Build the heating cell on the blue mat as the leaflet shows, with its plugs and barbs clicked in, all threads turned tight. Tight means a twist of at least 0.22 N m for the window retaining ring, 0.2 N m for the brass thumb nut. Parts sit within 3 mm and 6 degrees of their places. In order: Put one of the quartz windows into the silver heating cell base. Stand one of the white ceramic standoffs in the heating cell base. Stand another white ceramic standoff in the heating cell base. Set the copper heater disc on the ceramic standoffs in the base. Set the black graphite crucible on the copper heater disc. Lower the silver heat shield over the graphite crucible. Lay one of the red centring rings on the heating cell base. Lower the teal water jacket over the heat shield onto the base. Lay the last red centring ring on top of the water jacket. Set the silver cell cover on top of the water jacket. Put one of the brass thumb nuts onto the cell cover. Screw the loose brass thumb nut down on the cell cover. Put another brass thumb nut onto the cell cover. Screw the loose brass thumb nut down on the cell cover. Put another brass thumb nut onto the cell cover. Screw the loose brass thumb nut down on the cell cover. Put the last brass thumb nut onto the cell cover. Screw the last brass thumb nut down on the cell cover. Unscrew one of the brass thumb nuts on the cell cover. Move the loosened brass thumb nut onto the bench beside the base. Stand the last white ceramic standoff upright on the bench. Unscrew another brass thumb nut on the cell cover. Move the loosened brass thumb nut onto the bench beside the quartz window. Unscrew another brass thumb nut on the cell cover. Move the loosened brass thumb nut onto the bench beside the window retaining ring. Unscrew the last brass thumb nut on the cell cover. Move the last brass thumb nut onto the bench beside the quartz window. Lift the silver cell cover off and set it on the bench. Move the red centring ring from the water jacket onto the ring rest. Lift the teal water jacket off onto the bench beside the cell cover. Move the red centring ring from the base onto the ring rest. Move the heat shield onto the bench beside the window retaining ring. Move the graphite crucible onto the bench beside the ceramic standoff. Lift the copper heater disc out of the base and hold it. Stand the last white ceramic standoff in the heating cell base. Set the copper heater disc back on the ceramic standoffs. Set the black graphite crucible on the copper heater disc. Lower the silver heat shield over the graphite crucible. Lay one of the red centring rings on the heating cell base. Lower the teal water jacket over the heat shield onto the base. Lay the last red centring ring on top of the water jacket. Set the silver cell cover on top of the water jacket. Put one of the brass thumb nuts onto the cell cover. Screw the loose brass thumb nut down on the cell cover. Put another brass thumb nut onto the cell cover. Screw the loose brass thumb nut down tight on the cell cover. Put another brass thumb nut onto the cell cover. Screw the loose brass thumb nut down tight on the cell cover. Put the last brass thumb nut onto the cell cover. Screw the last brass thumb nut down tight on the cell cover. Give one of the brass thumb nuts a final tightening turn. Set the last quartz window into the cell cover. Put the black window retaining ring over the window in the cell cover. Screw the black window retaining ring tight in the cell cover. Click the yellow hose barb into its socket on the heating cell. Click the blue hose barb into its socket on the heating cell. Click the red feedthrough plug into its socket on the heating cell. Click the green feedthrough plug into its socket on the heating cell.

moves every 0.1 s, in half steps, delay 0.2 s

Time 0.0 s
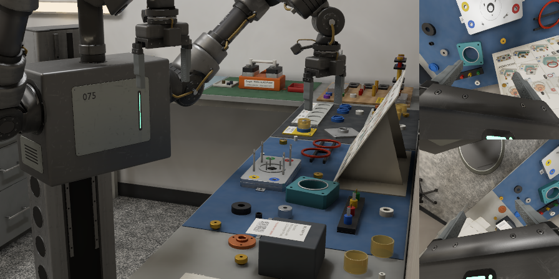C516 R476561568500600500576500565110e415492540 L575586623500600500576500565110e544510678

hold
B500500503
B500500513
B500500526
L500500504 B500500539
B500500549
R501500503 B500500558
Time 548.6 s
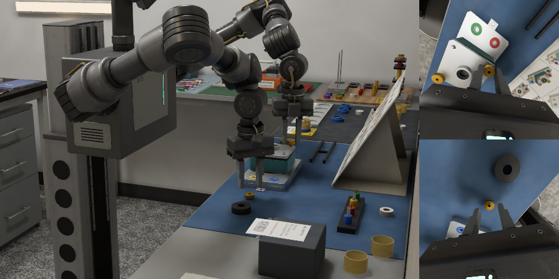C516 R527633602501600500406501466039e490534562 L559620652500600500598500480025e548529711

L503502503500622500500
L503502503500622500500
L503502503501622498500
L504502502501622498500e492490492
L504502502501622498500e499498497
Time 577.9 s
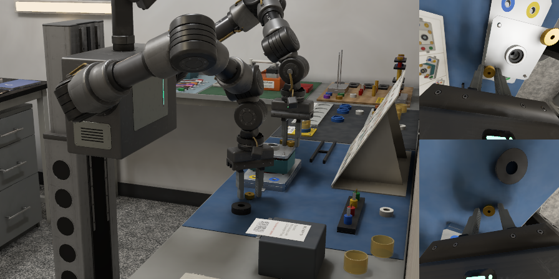C516 R527641603500600500406500466036e493538563 L560622653499600500407500537031e544524708

L500500500
hold
R500496500500500500495 L500496500
R500478500 L499474502500498500500
R500452500 L501450509500490500504
R499422497 L503454536500460500500
R496404490500502500500e457436500 L507474561500428500500
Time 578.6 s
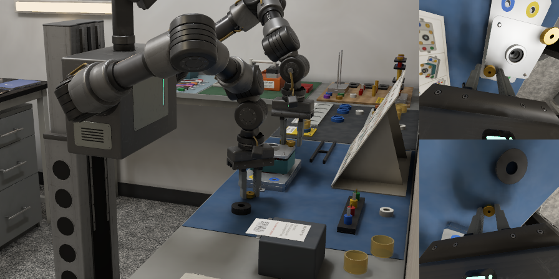C516 R527638603500600500406500466025e491535563 L560618653499600500407499537035e542521710

R491404464500512500500e441438484 L511496578500412500500
R486418434500522500500e434454466 L513508583500408500500
R482440417502524501500e436474456 L512512581500408500500
R482458413500522500500e441484458 L510512580502406501500
R485474431499516502500e458490470 L511514583502406501500e506514574
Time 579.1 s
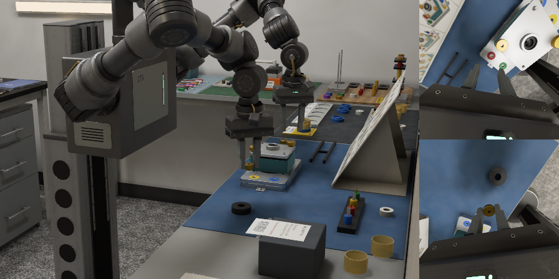C516 R525616593500600500403500476025e476522557 L562615670500600499405500470039e546522730

R490482455499512502500 L511514583500408500500e504514573
R496490479 L512514585500408500500e502518574
L512514585502406501500e499522575
L511516583502406501500e496524572
L511520578500408500500e496526568
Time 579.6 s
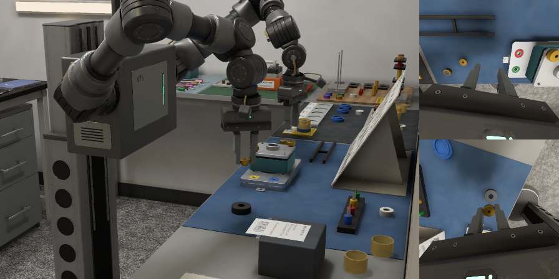C516 R522610580500600500401500487025e469521552 L565618692500600499460499408039e547527750

L509536567501416498500
L506550548502430501500
L503552525502458501500e516544519
L502546512e519546512
L501530503
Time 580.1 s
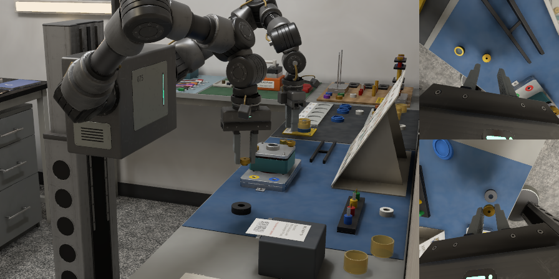C516 R522610580500600500401500487025e469521552 L568627709500600500532500405039e548536763

L500518500
hold
hold
hold
hold
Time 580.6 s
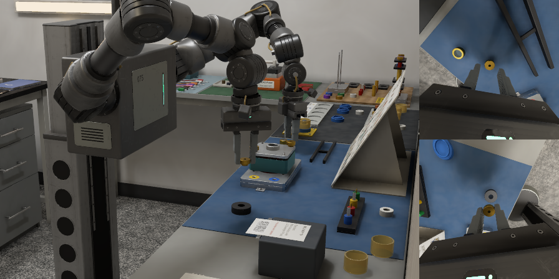C516 R522611580500600500401500487025e469521552 L568633710500600500535500406039e550541763

L500516500
L501532498
L501536498
L500528500498500499500
L500518500
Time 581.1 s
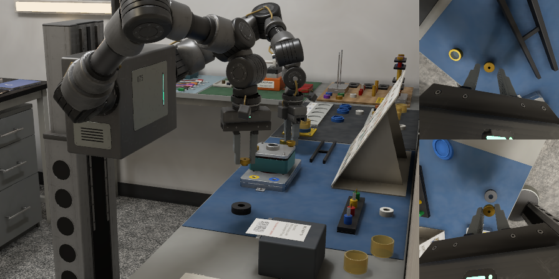C516 R522611580500600500401500487025e469521552 L568638709500600500534500406039e552544763

L498510499500500500482
hold
L500502500
hold
hold
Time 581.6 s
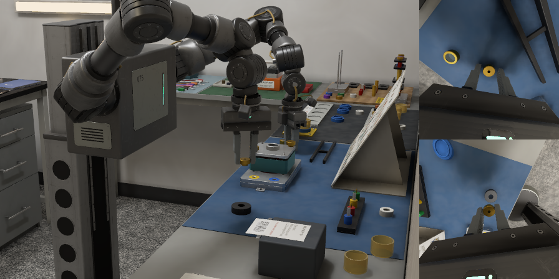C516 R522611580500600500401500487025e469521552 L568641709500600500534500406025e553546763

hold
L500496500500500500495
L500474500
L498448499
L496416494500494500500
L489400485500482500500e474440496
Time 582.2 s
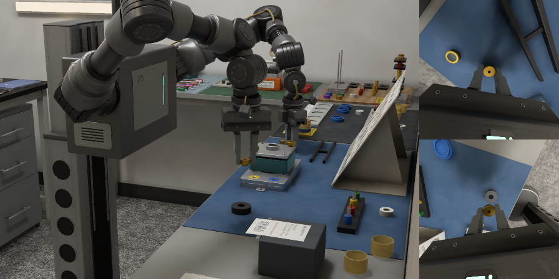C516 R522611580499600500401499487025e469521552 L568636709500600500534500406025e551543764

L474414457500456500500e482442471
L458440429500430500500e494456446
L449462410499418502500e505470426
L447474402499414502500e508476419
L445482404499414502500e508480412
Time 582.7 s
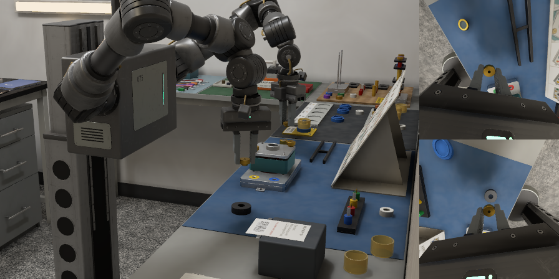C516 R522611580500600500401500487025e469521552 L560617696501600500572499431025e548530754

L445484404499414502500e504484411
L444482401499414502500e500484407
L445482402499414502500e495488407
L451492415500422500500e496496416
L459506431498434499500e497506429
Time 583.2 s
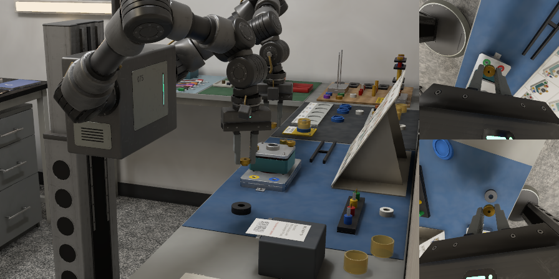C516 R522610580500600500401500487025e469521552 L546612670500600500600500501025e548525730

L474518457498458499500
L491524481497482501500
L497522497499494502500
L500516500
hold
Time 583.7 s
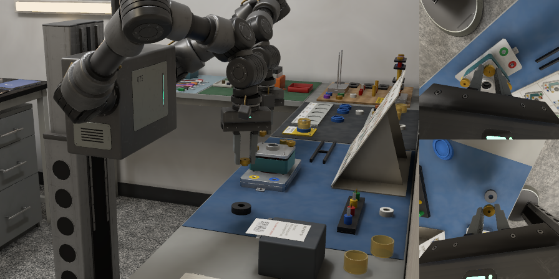C516 R522611580500600500401500487025e469521552 L540616660500600500594500534025e549529719

hold
hold
hold
hold
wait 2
L499502502
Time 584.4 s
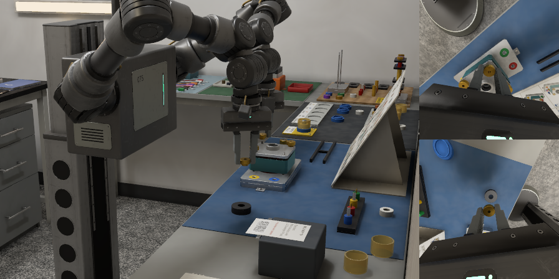C516 R522611580500600500401500487025e469521552 L540617659500600500594500534025e549529718

L501506503
L502508501
L502510501
L500510500
L500508500
L500506500
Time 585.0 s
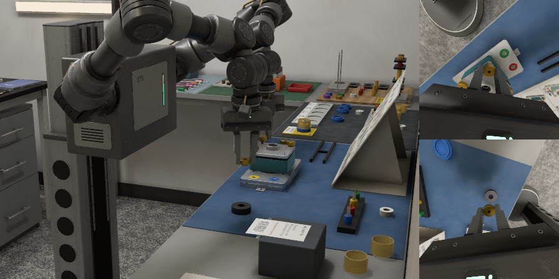C516 R522611580500600500401500487025e469521552 L540619660500600500594500534025e550531718

hold
L500500500
hold
hold
hold
hold
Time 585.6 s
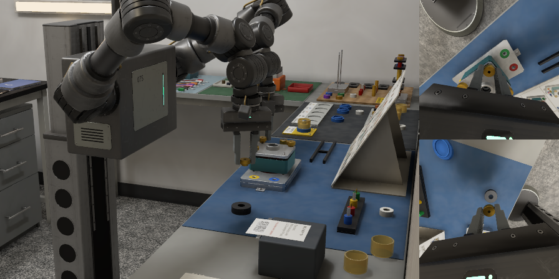C516 R522610580500600500401500487025e469521552 L540620660500600500594500534025e550531718

hold
L500500500500550500500
L500500500500598500500
L500500500500618500500e494488500
L499500502500620500500
L499500502500622500500
L499500502500622500500e490486498
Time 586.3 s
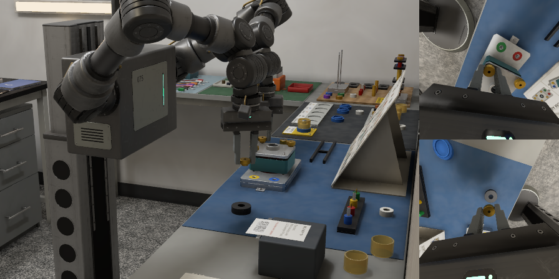C516 R522610580500600500401500487025e469521552 L540620660500600500595500469024e549529718

L499500502500620500500
L499500502500620500500
L499500502500622500500e492486499
L499500502500622500500
L501500503500622500500
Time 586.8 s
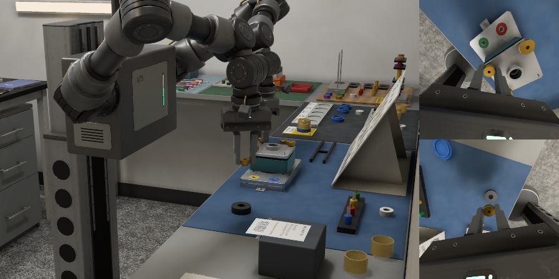C516 R522611580500600500401500487025e469521552 L540620660500600500515500401024e547526717

L501500503500622500500e489486500
L501500503500622500500
L501500503501622498500
L501498503500620500500
L501498503500620500500e490486498
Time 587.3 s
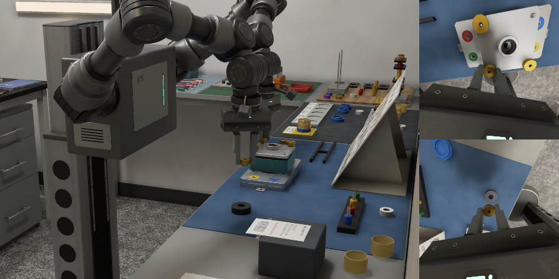C516 R522611580500600500401500487025e469521552 L540620660500600500418500442024e545523716

L501498503500622500500
L501498503500622500500
L501498503500620500500e488486497
L502498501500622500500
L502498501501622498500
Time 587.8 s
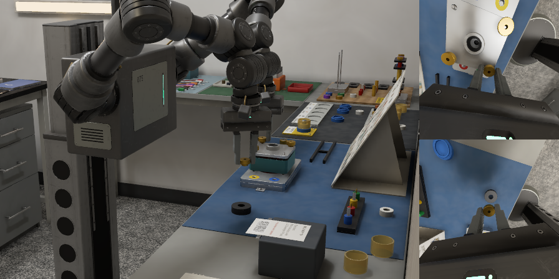C516 R522611580500600500401500487025e469521552 L540620660500600500411500546024e543520716

L502498501501620498500e487486495
L502498501500620500500
L502498501500612500500
L502498501500574500500e491488496
L502498501500532500510
